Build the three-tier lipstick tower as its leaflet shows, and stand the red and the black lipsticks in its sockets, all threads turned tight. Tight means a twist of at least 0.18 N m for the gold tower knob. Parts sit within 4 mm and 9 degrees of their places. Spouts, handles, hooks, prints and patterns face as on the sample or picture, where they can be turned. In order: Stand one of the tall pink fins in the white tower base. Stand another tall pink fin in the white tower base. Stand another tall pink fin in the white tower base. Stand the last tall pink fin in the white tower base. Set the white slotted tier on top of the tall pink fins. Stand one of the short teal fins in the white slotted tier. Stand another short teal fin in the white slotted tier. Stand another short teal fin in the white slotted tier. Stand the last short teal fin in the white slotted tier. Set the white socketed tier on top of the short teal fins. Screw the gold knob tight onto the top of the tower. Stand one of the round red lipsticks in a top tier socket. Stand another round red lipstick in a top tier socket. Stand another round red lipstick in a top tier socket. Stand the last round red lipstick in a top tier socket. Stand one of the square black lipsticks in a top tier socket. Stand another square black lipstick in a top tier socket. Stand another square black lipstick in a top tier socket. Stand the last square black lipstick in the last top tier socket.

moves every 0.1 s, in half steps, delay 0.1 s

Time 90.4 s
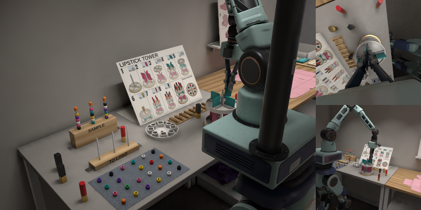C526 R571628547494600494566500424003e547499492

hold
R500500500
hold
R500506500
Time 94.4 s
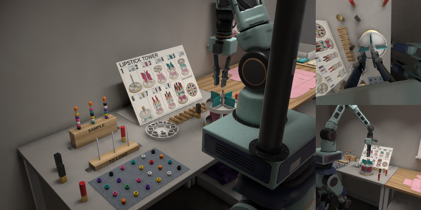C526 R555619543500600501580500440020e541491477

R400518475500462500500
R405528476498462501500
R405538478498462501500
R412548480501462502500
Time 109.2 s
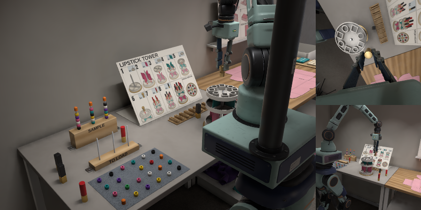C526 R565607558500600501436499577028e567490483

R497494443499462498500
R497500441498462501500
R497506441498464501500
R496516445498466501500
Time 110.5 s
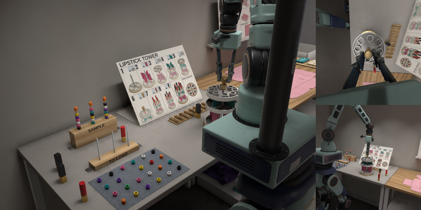C526 R563614540501600500412501547028e567486474

R499508502
R501508502
R500508500
R500510500
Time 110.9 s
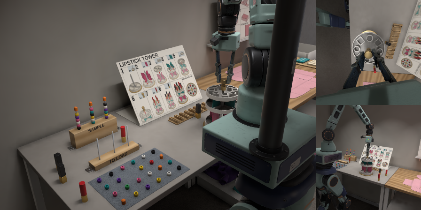C526 R563615541501600499412502547028e567486475

R500510500
R500510500
R500508500
R500508500
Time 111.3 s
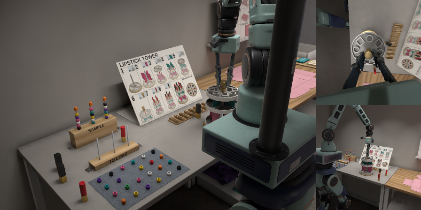C526 R563617541501600500412502547028e567487477

R500510500
R500500500
hold
hold
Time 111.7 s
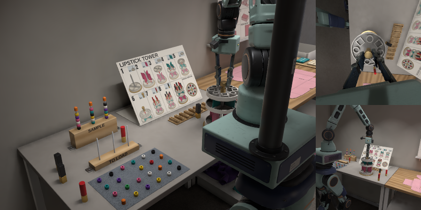C526 R562618540501600500411501547028e567487477

hold
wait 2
R501500502500506500500
R501502502500536500500
R501502502502572499500
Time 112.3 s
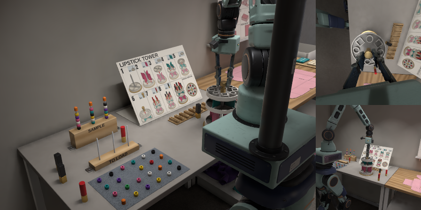C526 R562618540501600499417501556028e567487477

R500504500502590499500
R500504500502596499500
R500504500502596499500
R500504500502596499500
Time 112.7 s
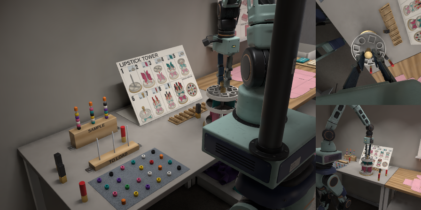C526 R562618540501600499472501596028e564487477

R500504500502596499500
R500504500502594499500
R500504500502596499500
R500504500501596498500
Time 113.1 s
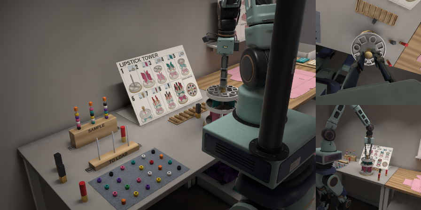C526 R563618540501600499542500591028e560487477

R500504500501594498500
R500506500502594499500
R500504500502596499500
R500504500501596498500
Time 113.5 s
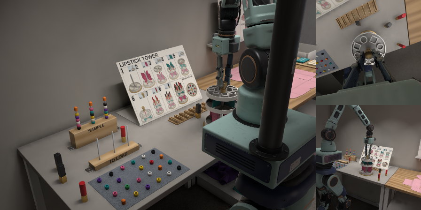C526 R563618541501600500591500541028e557487477

R500504500501594498500
R499506498501596498500
R498504499499596498500
R498504499499594498500
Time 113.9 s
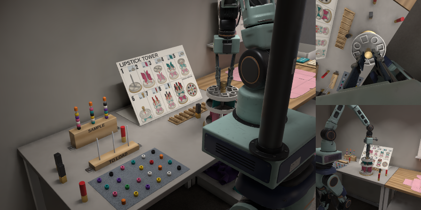C526 R563618541501600500596499472028e553488476

R498506499499594498500
R498506499499598498500
R498504499499596498500
R498504499499596498500
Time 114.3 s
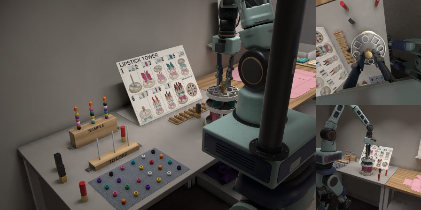C526 R563618541501600500555499416028e549489476

R498506499499596498500
R498504499499596498500
R498504499500594500500
R498504499500594500500
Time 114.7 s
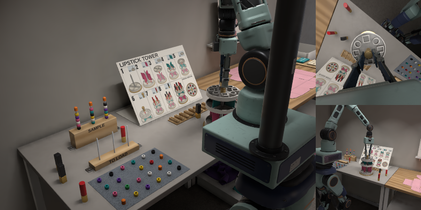C526 R563618540501600500487500401028e543490476

R496506499499596498500
R496504499499596498500
R496504499500596500500
R496504501500592500500
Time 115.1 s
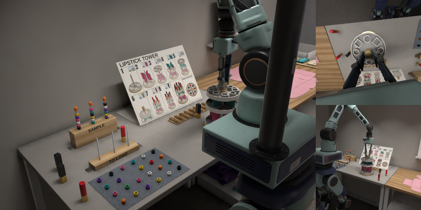C526 R563618540501600499425501434028e536493477

R496504501500556500500
R496504501500520500500
hold
hold
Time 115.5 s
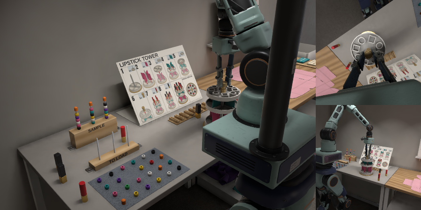C526 R563618540501600499411501454028e534494477

R500500500
hold
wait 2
R498500501500500500513
hold
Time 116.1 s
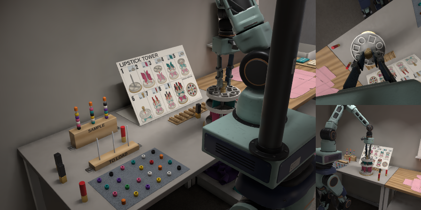C526 R563618540501600499411501454029e534494477

hold
hold
R500502500500484500500
R500502500500442500500
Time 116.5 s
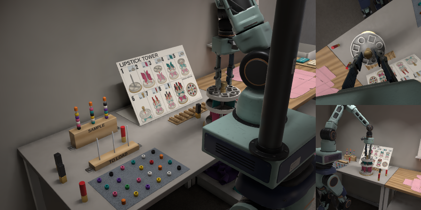C526 R563618541501600499413501450042e534494477

R500502500500404500500
R500502500500392500500
R499500498499390502500
R500500500499390502500
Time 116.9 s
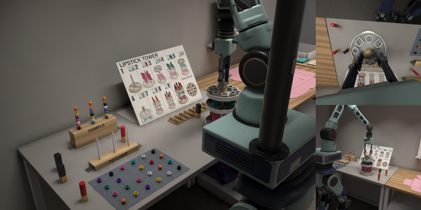C526 R563618540501600499470500404042e542491477

R501498502501390502500
R500500500500392500500
R500500500500388500500
R500500500498392501500
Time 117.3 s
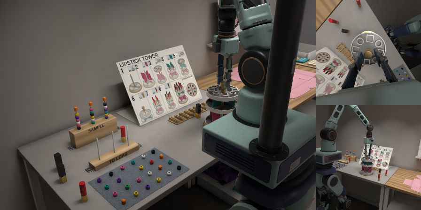C526 R563618541502600500551499414042e549489476

R500498500499392502500
R500498500499392502500
R502500499500392500500
R500500500500392500500
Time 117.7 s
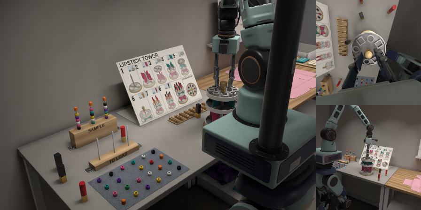C526 R563618540502600500598498479042e554488476

R500500500498392501500
R500500500498390501500
R500500500499390502500
R500500500499390502500
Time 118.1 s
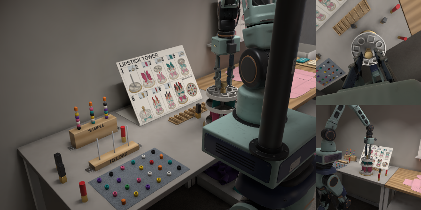C526 R563618540501600499582499557042e559487477

R502500499498392501500
R500500500500390500500
R500500500500390500500
R500500500498390501500
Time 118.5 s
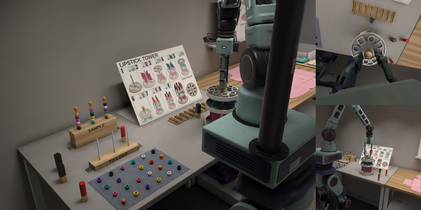C526 R563618540502600500514500599042e563487477

R500500500498392501500
R500500500498390501500
R502500499498390501500
R500500500499390502500
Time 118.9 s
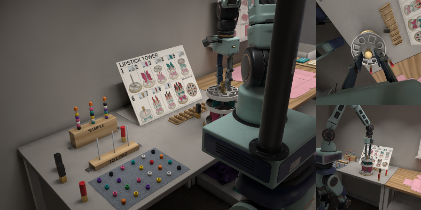C526 R563618540502600499438502578042e566487477

R500500500499408502500
R500500500500450500500
R500500500500484500500
hold
